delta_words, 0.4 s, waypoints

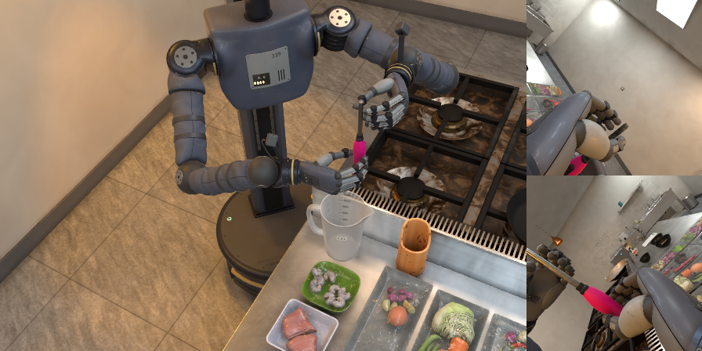R 135 922 875, 87 -1 50, 50 -4 -86, 20, tips 15 27 124, 20 62 125, 4 62 125, -12 63 122, -28 59 109. L 142 784 883, -87 1 -49, -49 12 86, 18, tips 15 -30 124, 21 -64 126, 4 -63 125, -13 -64 122, -27 -66 109. Camera 1271, -7 74 67, 100 9 0

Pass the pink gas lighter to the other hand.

R right 0 close 15t502527490i500481492m500495498r500497499l500500500 L left 4 near 1 tipaway 0t500500500i500499500m500500500r501500501l500500500
